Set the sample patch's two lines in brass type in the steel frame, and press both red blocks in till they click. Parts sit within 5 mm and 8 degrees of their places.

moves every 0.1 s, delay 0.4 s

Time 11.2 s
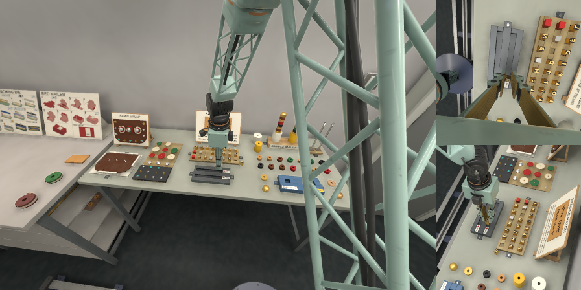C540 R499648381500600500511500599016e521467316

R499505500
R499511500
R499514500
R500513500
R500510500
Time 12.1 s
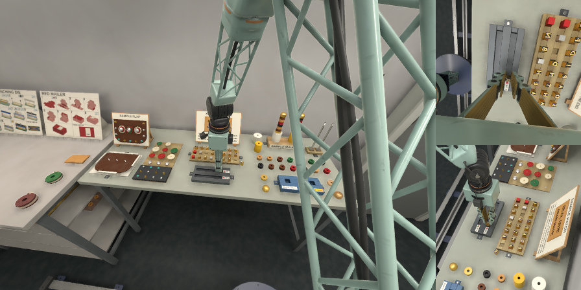C540 R499653381500600500511500599016e520470320

hold
R500501500500500500511
hold
hold
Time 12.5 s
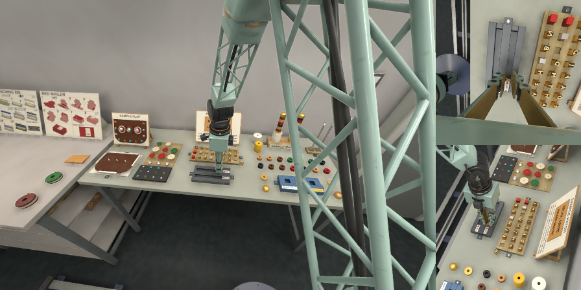C540 R499654381500600500511500599016e520471321

hold
R500499500
R500494500
R500489500500499500500
R500486500500492500500
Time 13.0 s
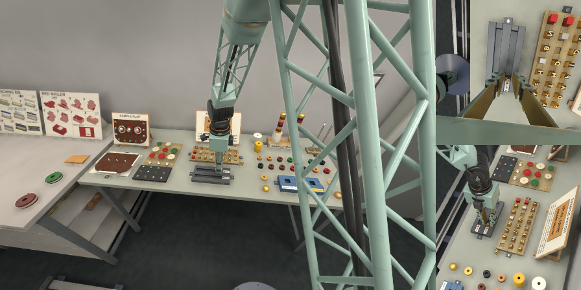C540 R499655381500600500511500599027e520471321

R500489500500484500500
R500494500500474500500
R500498501500466500500
R500500501500461500500
